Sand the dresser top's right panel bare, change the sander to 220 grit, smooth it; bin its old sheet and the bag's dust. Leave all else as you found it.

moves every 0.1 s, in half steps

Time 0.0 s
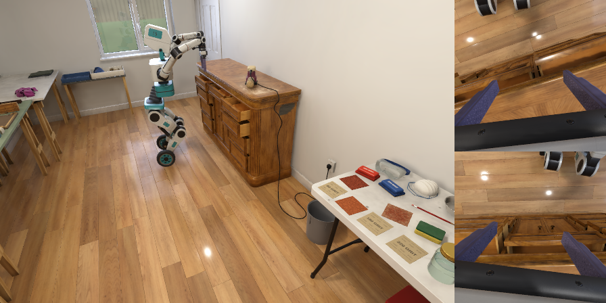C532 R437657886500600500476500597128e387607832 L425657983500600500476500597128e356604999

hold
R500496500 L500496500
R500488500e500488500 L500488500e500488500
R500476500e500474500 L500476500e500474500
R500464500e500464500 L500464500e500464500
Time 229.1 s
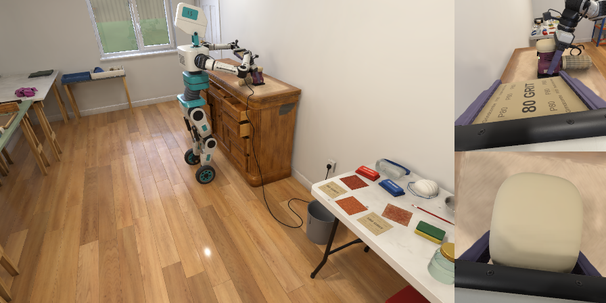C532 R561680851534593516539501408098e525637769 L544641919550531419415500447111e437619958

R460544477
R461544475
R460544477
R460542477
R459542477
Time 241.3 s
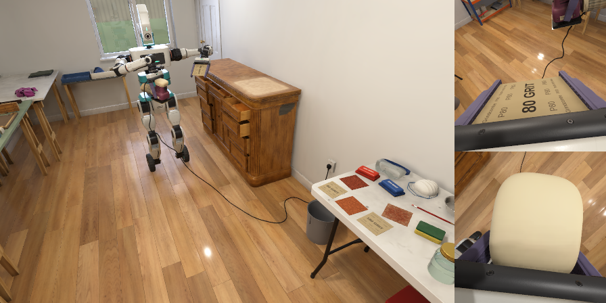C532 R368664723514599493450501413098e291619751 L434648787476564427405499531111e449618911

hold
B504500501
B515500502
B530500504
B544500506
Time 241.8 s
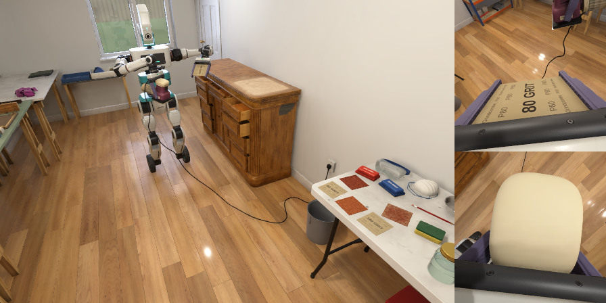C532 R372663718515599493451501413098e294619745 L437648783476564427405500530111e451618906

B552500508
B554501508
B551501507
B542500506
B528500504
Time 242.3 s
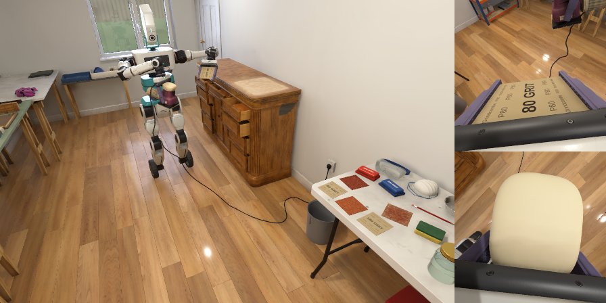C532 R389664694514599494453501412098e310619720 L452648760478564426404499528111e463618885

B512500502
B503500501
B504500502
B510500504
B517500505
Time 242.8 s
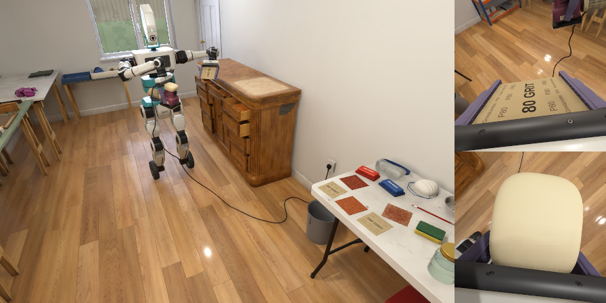C532 R393663691515599493454501411098e314619715 L455648758479564426404500527111e465618881

B523500507
B527500509
B531500510
B536501512
B540501513
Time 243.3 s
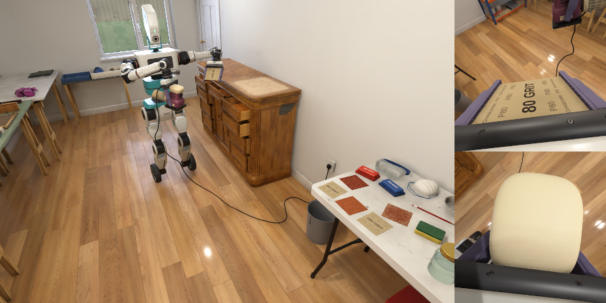C532 R405664679515599494457501410098e326619701 L465648748482564425403499524111e471618872

B544500515
R499492502 B548500516
B552501517
B555501518
B558501520
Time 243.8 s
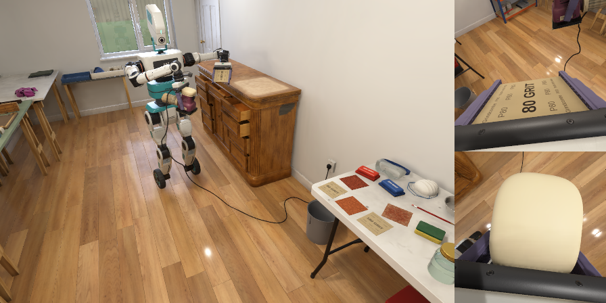C532 R429664660515599495463501407098e348619677 L484648733486564424402499517111e482618857

B561501521
R499490502 B564502521
L501500502 B566502522
B568501523
B569501523
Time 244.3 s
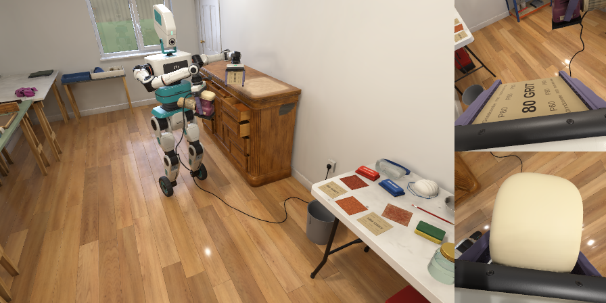C532 R462664638515599496471501404098e380619648 L511648715493564423400499509111e497618839

B571501523
B572502524
B573502524
R499492502 B573502524
B573501524
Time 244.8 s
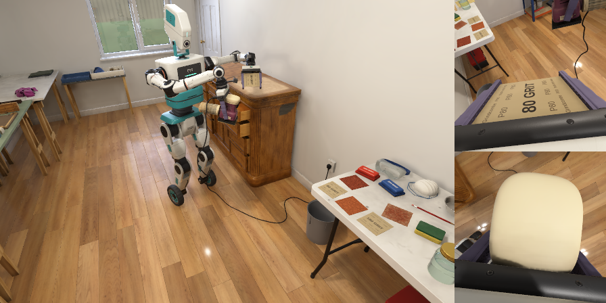C532 R500664616515599498480501402098e418619618 L542648697500564423400499500111e517618819

B572501524
B571502524
B570502524
B569502523
B567501522
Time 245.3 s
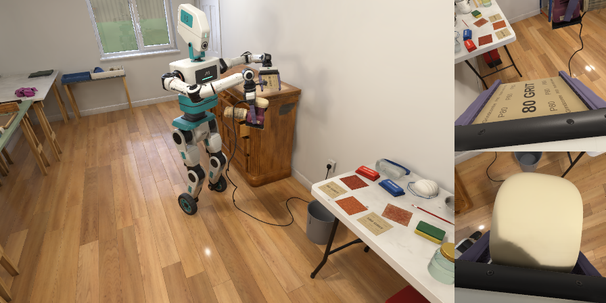C532 R540664598516599499489501401098e458619593 L574648683507564423400499490111e538618802

B565501522
B562501521
B560501520
B557501519
L498498499 B553501518
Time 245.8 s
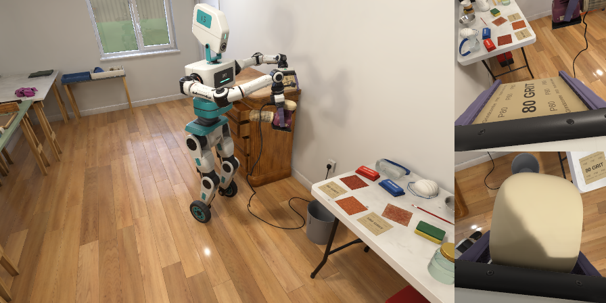C532 R575664586516599501497501400098e494619574 L603648673513564424402499483111e557618789

B549501516
B545501515
R496490501 B541500514
B537500513
B533500511
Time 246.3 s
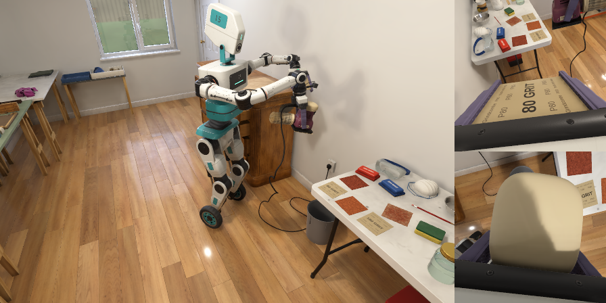C532 R601664579516599501503501400098e520619562 L624648668517564425403499477111e572618781

B529501509
B524500508
B518500506
B513500504
B508500503
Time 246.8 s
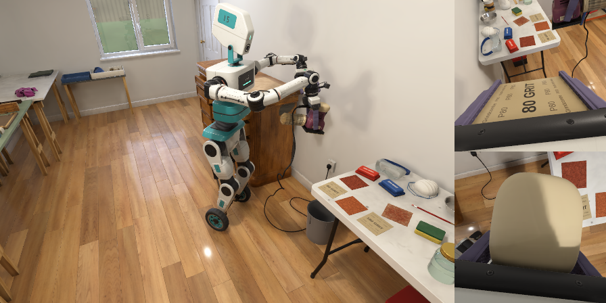C532 R614664576515599502506501400098e534619557 L634648665519564426403499474111e579618777

B504500501
B504500494
B510500482
B518500469
R500494494 L501502496 B525499457
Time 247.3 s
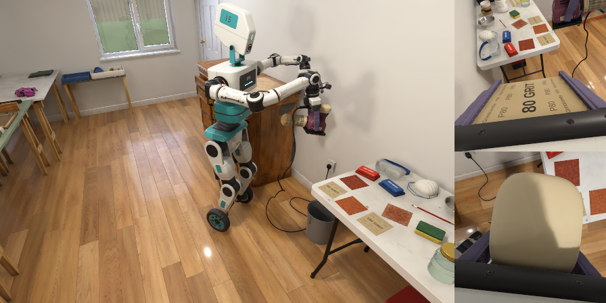C532 R614663568516599501501501400098e533619553 L638648656516564425402499479111e589618770

B531498447
L499498498 B536498438
L499498498 B539498431
R498492499 B541497428
B541497427
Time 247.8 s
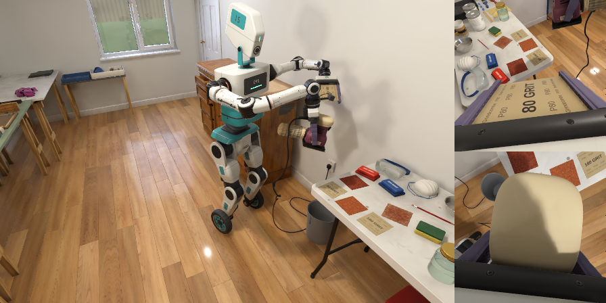C532 R602664530516599497476501403098e520620535 L647648609497564423400499503111e627618732

B541497428
B539498431
B535498438
B530498446
B524499456
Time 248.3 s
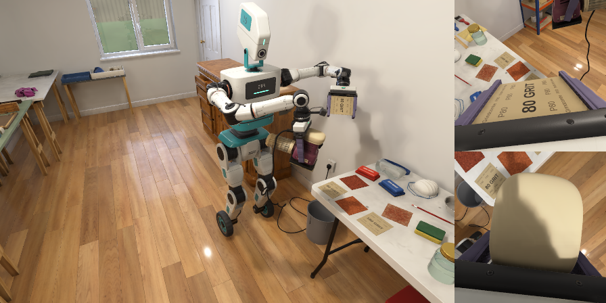C532 R581664494515599494453501412098e502620520 L645648560478564427404499528111e656618684

R499488504 L498498506 B517499468
L500498506 B510500482
R502488507
L500498506
R501490504
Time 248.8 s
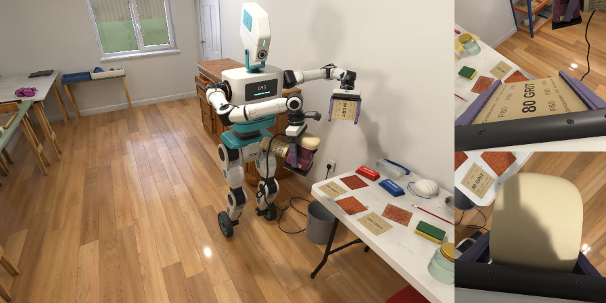C532 R575664487514599493447501415098e498619518 L642648549473564428406499534111e661618672

hold
hold
hold
hold
R499492502 L499500502
R499498502e500502500 L499506502e500508500
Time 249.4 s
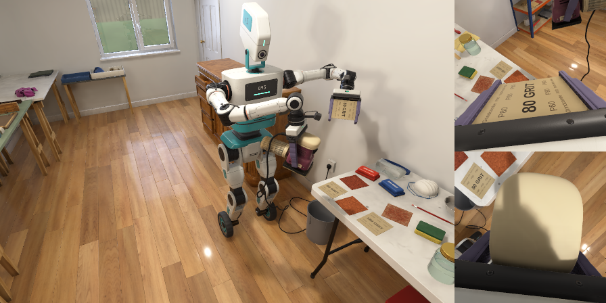C532 R575664487514599493447501415098e498620518 L642648549473564428406499534111e661618672

R498508501e500514500 L499516502e500518500
R498518501e500524500 L499526502e500528500
R499528502e500532500 L499534502e500536500
R499536502e500538500 L499544502e500542500
R499542502e500544500 L499552502e499544502
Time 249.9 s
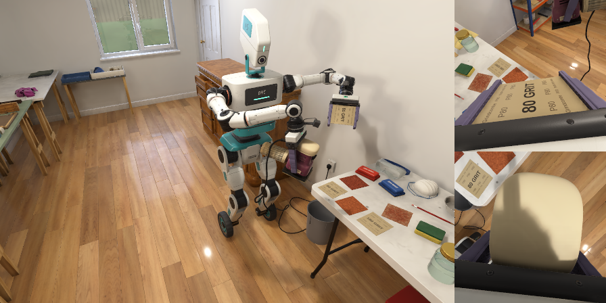C532 R575673487514599493447501415098e498628518 L642657549473564428406499534111e661627672

R498538501e500540500 L499546502e499542502
R498530501e500536500 L499538502e500540500
R499528502e500534500 L499536502e500540500
R499530502e502536501 L499538502e500540500
R499532502e500536500 L500540500e500540500
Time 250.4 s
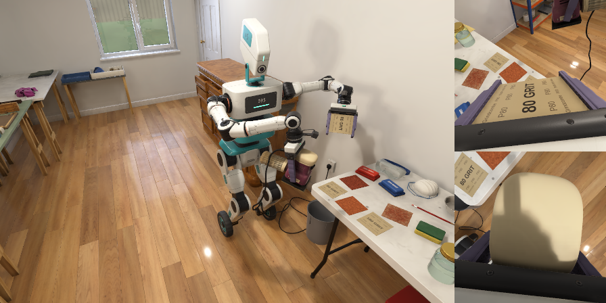C532 R575685487514599493447501415098e498640518 L642669549473564428406499534111e661638672

R499534502e500536500 L500542500e500540500
R498530501e500536500 L499538502e500540500
R498530501e500536500 L499538502e500540500
R499528502e502534501 L499536502e500540500
R500530500e502536501 L499538502e500540500
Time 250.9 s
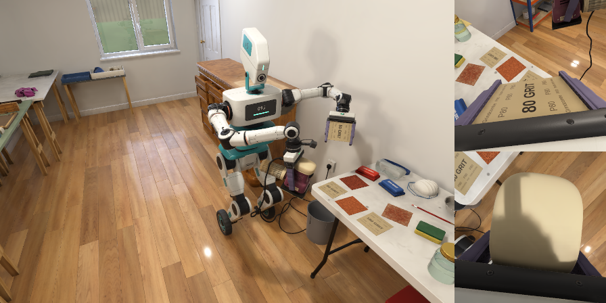C532 R575697487514599493447501415098e498651518 L642681549473564428406499534111e661649672

R500530500e502536501 L499538502e500540500
R499530502e500536500 L499538502e500540500
R499530502e500536500 L499540502e500540500
R499530502e500536500 L499540502e500540500
R499530502e500534500 L499538502e500540500
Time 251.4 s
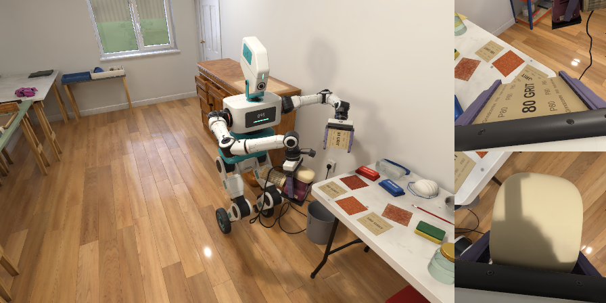C532 R575708487514599493447501415098e498662518 L642692549473564428406499534111e661661672

R498530501e500534500 L499536502e500540500
R498528501e500534500 L499536502e500540500
R499522502e502532501 L500530500e501538498
R499512502e502524501 L500522500e501532498
R499502502 L498510501e501518498
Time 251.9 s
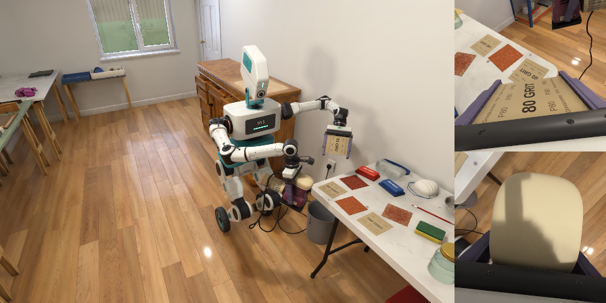C532 R575717487514599493447501415098e498672518 L642701549473564428406499534111e661671672

L498502501
L499500502
hold
hold
hold
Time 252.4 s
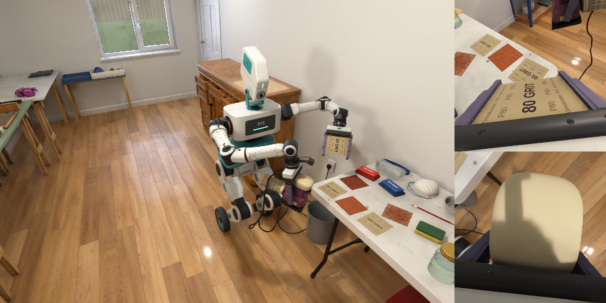C532 R575717487514599493447501415098e498673518 L642701549473564428406499534111e661672672

R494486492509512496500 L514518543502500499500
R492482483517524492500 L526536583
R491480479519528491500 L530542597502500499500
R491480479517526490500 L531544595507500498500e450568563
R489480479516526488500 L531544595e445566554
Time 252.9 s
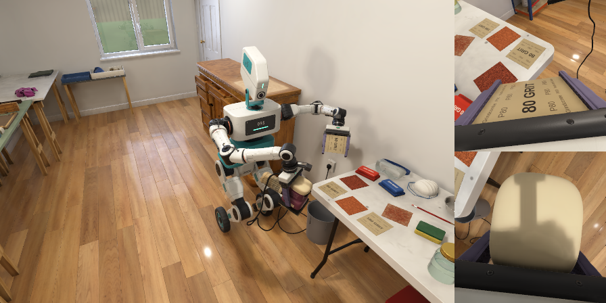C532 R573715483521598504433517428098e498672518 L649710568475566429406500534111e651687687

R489480480516528486500 L530544597507502498500e441558553
R488482482514528485500 L530544597e440544548
R486482482514526485500 L530548591507500498500e444536541
R488482482513526483500 L525556579507500498500e450528532
R488482482513526483500 L522566566509502496500e458520526
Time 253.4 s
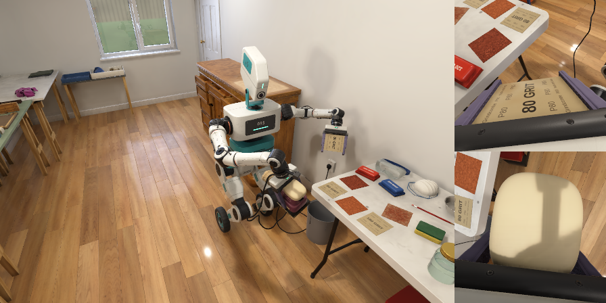C532 R570712478538592510421538452098e491675516 L656723593476570432406500534111e635699699

R488482484511526482500 L517578552516500496500e475504516
R487482486509526482500 L511590538520500493500e489492512
R486484484508526479500 L507600522523500492500e503488505
R488484484508526479500 L505606512523500492500e513488497
R487484486506526479500 L504608507523500492500e521486491
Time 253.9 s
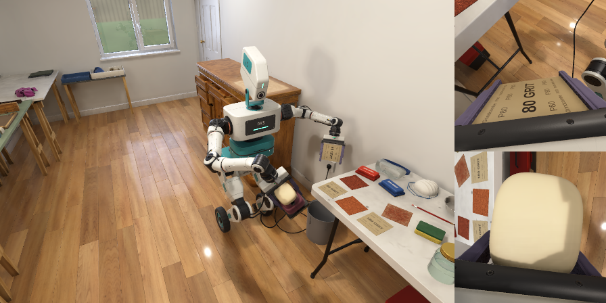C532 R567710473557582506421557477098e477682516 L659749602480582446406499535111e633698701

R488484489506526479500 L502608507521498491500e524486486
R487484488504526478500 L502608507521498489500e539470479
R487484488502526478500 L504608507521500489500e561442466
R488484489500524477500 L504604509520500493500e576426446
R488484489500524477500 L506602510519500492500e586418417
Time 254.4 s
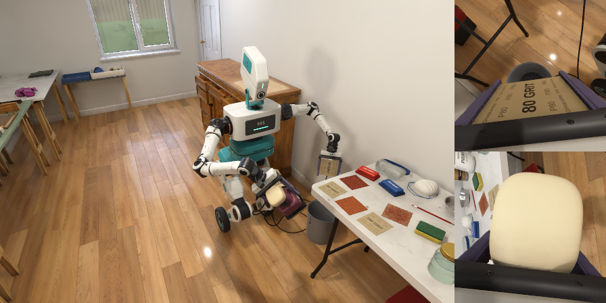C532 R564707469573567491432573498098e462692520 L660779603487593465406500535111e647686692

R488484489498524477500 L510604511517500492500e589422383
R488486489496524476500 L508606510516500494500e575452363
R490486489493524478500 L506606510516500494500e553492363
R490484489493524478500 L508604508516500494500e530530380
R492482490492524477500 L506604508516500494500e513552402
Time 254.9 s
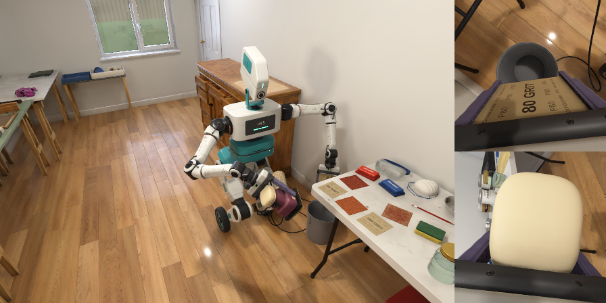C532 R562706466582549470452587509098e449699527 L663809606492598481406500535111e665678658

R492486490488522476500 L505608512516500494500e500574415
R492486490485522478500 L510604511517500492500e488582435
R492482492485520479500 L510602511517500492500e477588444
R496486499491512487500 L510598511515500491500e470586449
R500490500497504495500 L508590510514500493500
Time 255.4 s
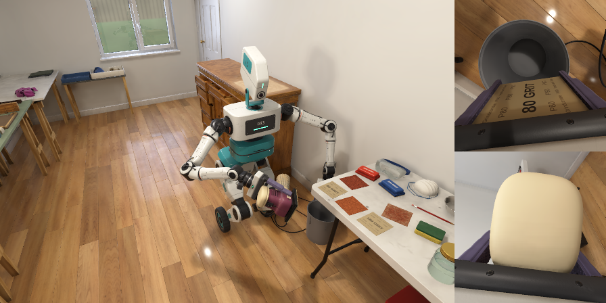C532 R560704463581528449470595506098e443707534 L664838609498600496406499535111e661701639

L509580506
R499490502 L505568503
R499492504500500500500 L504540501
hold
L502500501501500498500
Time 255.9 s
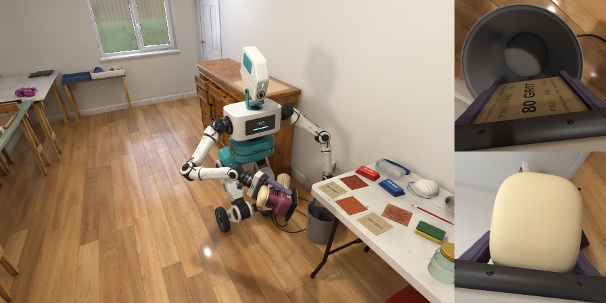C532 R560704463582528449471596506098e443707534 L665853610500600500406500535111e652715634

L500498500
hold
hold
hold
R498492501
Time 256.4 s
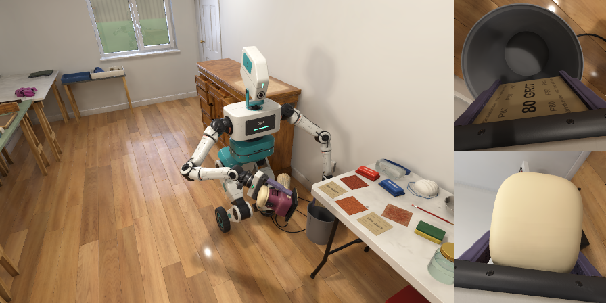C532 R560704463582528449471596506098e443707534 L665853610500600500406500535111e653715634

R499490502
hold
R499492504
hold
hold
